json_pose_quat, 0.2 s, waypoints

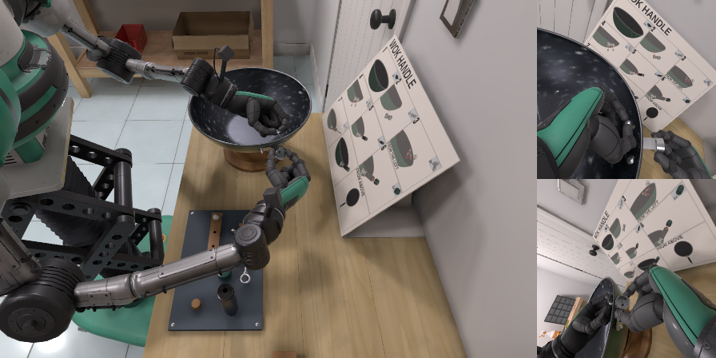R 495 -175 156, 4 100 1, 97 -4 -23, 11, tips 16 29 125, 15 64 125, 7 45 63, -10 43 56, -22 42 51. L 513 -110 147, 26 -87 -42, -88 -39 26, 1, tips 18 -35 106, 18 -57 108, 6 -44 64, -10 -41 57, -22 -41 52. Base. Camera 341 -603 646, 17 60 -78, 96 -29 -1
{"right": {"position": [0.495, -0.175, 0.156], "rotation": [0.549, -0.560, -0.423, -0.453], "gripper": 0.011, "thumb": [0.016, 0.029, 0.125], "index": [0.015, 0.064, 0.125], "middle": [0.007, 0.045, 0.063], "ring": [-0.010, 0.043, 0.056], "little": [-0.022, 0.042, 0.051]}, "left": {"position": [0.513, -0.110, 0.147], "rotation": [0.381, 0.743, -0.400, 0.378], "gripper": 0.001, "thumb": [0.018, -0.035, 0.106], "index": [0.018, -0.057, 0.108], "middle": [0.006, -0.044, 0.064], "ring": [-0.010, -0.041, 0.057], "little": [-0.022, -0.041, 0.052]}, "base": [0.000, 0.000, 0.000]}

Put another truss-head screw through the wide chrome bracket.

{"right": {"position": [0.495, -0.174, 0.156], "gripper": 0.000, "thumb": [0.020, 0.066, 0.109], "index": [0.022, 0.027, 0.107], "ring": [-0.011, 0.043, 0.055], "little": [-0.021, 0.041, 0.052]}, "left": {"position": [0.513, -0.111, 0.145], "rotation": [0.384, 0.743, -0.401, 0.372], "gripper": 0.000, "thumb": [0.018, -0.038, 0.105], "index": [0.019, -0.055, 0.106], "middle": [0.006, -0.045, 0.065], "ring": [-0.010, -0.041, 0.058], "little": [-0.021, -0.041, 0.052]}}
